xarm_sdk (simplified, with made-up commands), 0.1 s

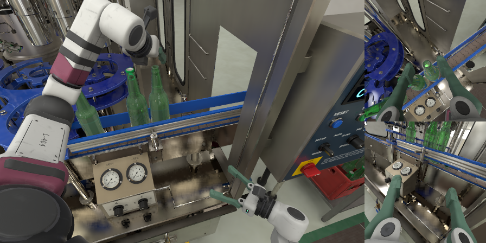R 469 78 1023, 19 98 -10, 98 -19 -2, 100. L 575 393 1332, 72 27 -64, 35 -94 0, 52. Head 29 43. Camera 121 38 1591, 64 35 -68, 48 -88 0
right.set_servo_cartesian([468.8, 77.9, 1023.1, -165.8, -84.3, 65.0])
right.set_gripper_position(850)
left.set_servo_cartesian([575.1, 392.8, 1331.7, 179.9, -50.1, 20.4])
left.set_gripper_position(440)
head.move(28.6, 43.1)

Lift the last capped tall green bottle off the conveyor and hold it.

right.set_servo_cartesian([472.3, 66.0, 999.9, -176.7, -77.7, 71.2])
left.set_servo_cartesian([562.5, 406.0, 1337.6, 179.9, -50.1, 22.4])
head.move(28.7, 43.0)
